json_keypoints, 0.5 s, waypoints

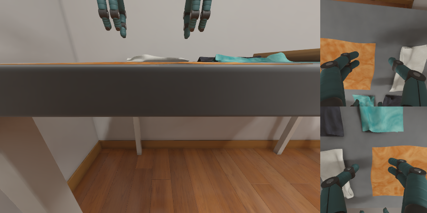R 516 -82 83, 0 0 -100, -100 -4 0, 67, tips 0 -43 145, 12 42 146, -12 42 147. L 518 111 86, 1 0 -100, 100 4 1, 68, tips 0 43 146, 12 -42 146, -12 -41 147. Base. Head 0 23. Camera 176 0 2, 92 0 -39, 0 -100 0
{"right": {"points": [515.7, -82.0, 202.8, 559.5, -80.4, 82.9, 472.0, -83.8, 82.8], "thumb": [0.0, -42.9, 145.3], "index": [11.5, 41.5, 146.5], "middle": [-11.5, 41.9, 146.5]}, "left": {"points": [517.0, 111.5, 205.6, 561.6, 112.9, 85.8, 473.7, 109.7, 85.3], "thumb": [0.0, 43.4, 145.7], "index": [11.5, -41.9, 146.3], "middle": [-11.5, -41.5, 146.7]}, "base": [0.0, 0.0, 0.000], "head": [0.002, 0.400]}

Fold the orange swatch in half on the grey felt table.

{"right": {"points": [391.4, -88.2, 192.5, 434.2, -88.5, 72.1, 346.3, -88.4, 72.9], "thumb": [0.0, -43.6, 145.8], "index": [11.5, 41.9, 146.5], "middle": [-11.5, 42.2, 146.6]}, "left": {"points": [394.3, 109.7, 194.2, 438.5, 109.7, 74.2, 349.7, 109.6, 74.3], "thumb": [0.0, 43.7, 146.0], "index": [11.5, -42.2, 146.3], "middle": [-11.5, -42.3, 146.6]}, "base": [0.0, -0.2, 0.000]}
